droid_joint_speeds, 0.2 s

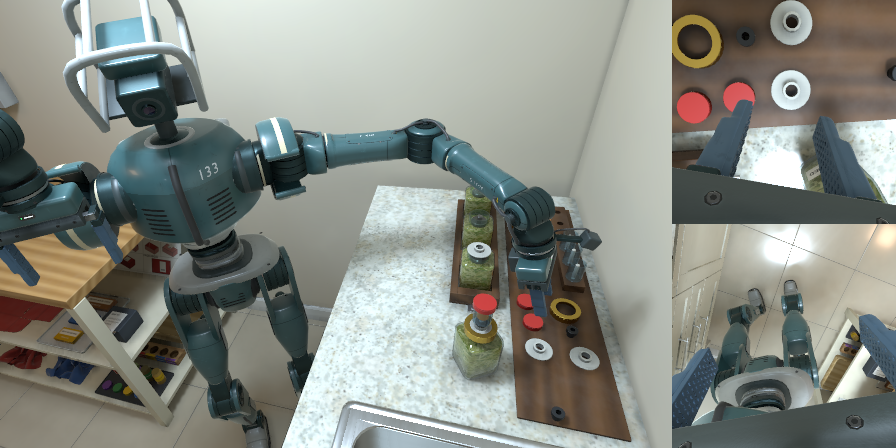R joints 144 41 -103 110 -44 98 -112, 321 -147 396, 0 0 -100, 0 -100 0, 110. L joints 87 80 -87 76 -101 76 39, 467 612 140, 22 19 -96, 67 -75 0, 48. Torso joints 486. Base. Camera 855 146 761, -77 16 -61, 29 95 -11

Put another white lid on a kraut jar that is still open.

[0.01, 0.00, 0.00, 0.00, 0.01, 0.00, 0.00, 0.00, 0.00, -0.45, -0.50, -0.70, 0.35, -0.35, -0.23, 0.56, -0.001, 0.000, 0.000, 0.00]
